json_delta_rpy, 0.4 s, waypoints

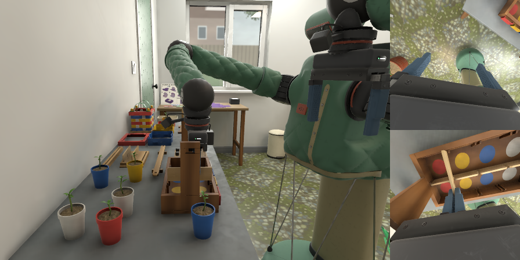R 661 140 90, 0 0 -100, -26 -97 0, 3. L 472 399 269, 0 0 -100, 0 -100 0, 110. Base. Camera 850 718 351, -29 -93 -23, -95 30 1

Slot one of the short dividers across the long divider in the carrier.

{"right": {"position": {"x": 1.7, "y": 0.5, "z": -8.0}, "grip": 0.00}, "left": {"position": {"x": -0.2, "y": -0.1, "z": 0.1}, "rotation": {"roll": 0.1, "pitch": 0.0, "yaw": 0.0}}}
